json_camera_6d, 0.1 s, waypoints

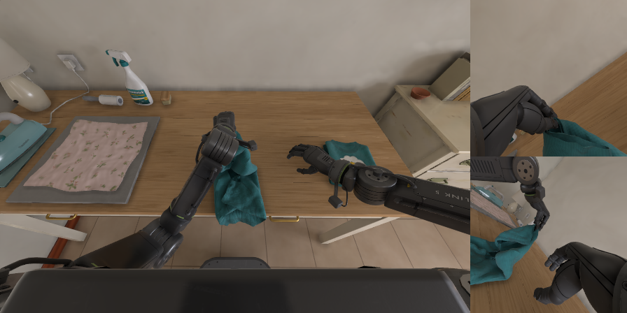R 192 21 539, -34 17 93, -55 -83 -5, 40, tips 13 13 105, 18 66 105, 4 66 106, -11 67 102, -24 68 92. L -12 -96 575, 9 12 99, 5 99 -13, 0, tips 13 -33 105, 18 -44 106, 4 -41 106, -11 -38 103, -24 -40 91. Base. Head 0 54. Camera 1403, 0 -58 -81
{"right": {"position": [0.192, 0.021, 0.539], "rotation": [-0.764, 0.524, -0.377, -0.549, -0.835, -0.047], "gripper": 0.040, "thumb": [0.013, 0.013, 0.105], "index": [0.018, 0.066, 0.105], "middle": [0.004, 0.066, 0.106], "ring": [-0.011, 0.067, 0.102], "little": [-0.024, 0.068, 0.092]}, "left": {"position": [-0.012, -0.096, 0.575], "rotation": [0.994, -0.065, -0.083, 0.054, 0.991, -0.126], "gripper": 0.000, "thumb": [0.013, -0.033, 0.105], "index": [0.018, -0.044, 0.106], "middle": [0.004, -0.041, 0.106], "ring": [-0.011, -0.038, 0.103], "little": [-0.024, -0.040, 0.091]}, "base": [0.000, 0.000, 0.000], "head": [-0.002, 0.950]}

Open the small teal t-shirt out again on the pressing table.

{"right": {"position": [0.192, 0.021, 0.540], "rotation": [-0.770, 0.516, -0.377, -0.538, -0.841, -0.053], "gripper": 0.040, "thumb": [0.013, 0.013, 0.105], "index": [0.018, 0.065, 0.106], "middle": [0.004, 0.066, 0.106], "ring": [-0.011, 0.066, 0.102], "little": [-0.023, 0.068, 0.092]}, "left": {"position": [-0.011, -0.102, 0.582], "rotation": [0.994, -0.064, -0.088, 0.053, 0.991, -0.121], "gripper": 0.000, "thumb": [0.018, -0.072, 0.082], "index": [0.015, -0.021, 0.094], "middle": [0.004, -0.030, 0.099], "ring": [-0.011, -0.038, 0.103], "little": [-0.023, -0.040, 0.092]}, "base": [0.000, 0.000, -0.001], "head": [-0.011, 0.948]}
